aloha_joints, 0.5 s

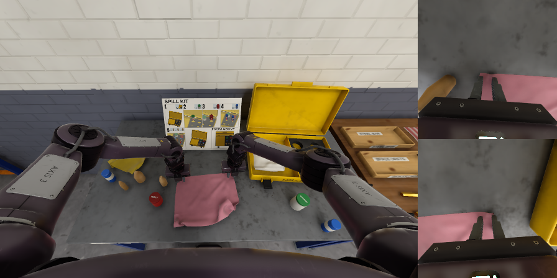R joints 57 16 -92 52 -61 -17 117, 508 -117 14, 0 0 -100, 9 -100 0, 19. L joints 72 18 -124 66 -47 -2 -32, 483 144 14, 0 0 -100, 10 -100 0, 19. Torso joints 943. Base. Head 0 52. Camera 132 0 798, 62 0 -79, 0 -100 0
[1.256, 0.319, -2.165, 1.160, -0.820, -0.027, -0.550, 0.17, 0.997, 0.278, -1.605, 0.906, -1.060, -0.305, 2.036, 0.17, 0.943, 0.000, 0.000, 0.000, 0.000, 0.899]

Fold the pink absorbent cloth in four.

[1.249, 0.299, -2.161, 1.145, -0.825, -0.027, -0.544, 0.10, 0.993, 0.257, -1.605, 0.890, -1.063, -0.313, 2.042, 0.10, 0.943, 0.000, 0.000, 0.000, 0.000, 0.899]
